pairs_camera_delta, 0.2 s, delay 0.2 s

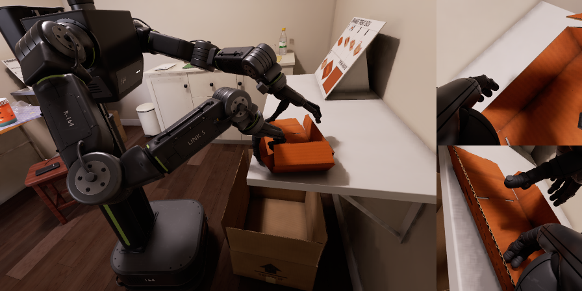R 137 23 574, 17 86 48, 88 -35 31, 46, tips 12 10 104, 20 68 105, 5 68 105, -8 33 56, -18 33 50. L 216 -62 610, 9 85 52, -98 -1 18, 81, tips 12 31 89, 18 -110 90, 4 -111 91, -11 -111 88, -26 -105 70. Base. Camera 1169, -13 -84 -52

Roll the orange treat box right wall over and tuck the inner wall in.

R: position x=+4 y=+10 z=+0 rotation rx=-0.6 ry=-10.7 rz=-2.3 grip=+1 thumb thumb_x=+0 thumb_y=+0 thumb_z=+0 index index_x=+1 index_y=+1 index_z=+1 middle middle_x=+0 middle_y=+0 middle_z=+0 ring ring_x=+0 ring_y=+0 ring_z=+0 little little_x=+0 little_y=+0 little_z=-1 | L: position x=-3 y=+6 z=+5 rotation rx=+0.2 ry=-0.6 rz=+0.7 thumb thumb_x=+0 thumb_y=+0 thumb_z=+0 index index_x=+0 index_y=+0 index_z=+0 middle middle_x=+0 middle_y=+1 middle_z=+1 ring ring_x=+0 ring_y=+0 ring_z=+0 little little_x=+0 little_y=+0 little_z=+0
